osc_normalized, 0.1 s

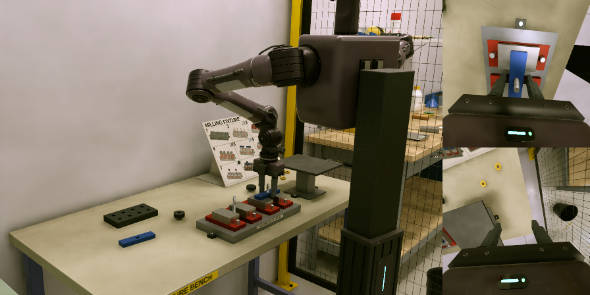R 458 -395 1108, 0 0 -100, 0 -100 0, 66. L 297 73 931, 0 0 -100, -98 -20 0, 43. Base. Camera -887 1117 1500, 79 -56 -25, -57 -82 1

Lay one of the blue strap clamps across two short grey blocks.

[0.000, 0.000, 0.000, 0.000, 0.000, 0.000, -0.19, 0.000, 0.000, 0.000, 0.000, 0.000, 0.000, 0.13, 0.000, 0.000, 0.000]
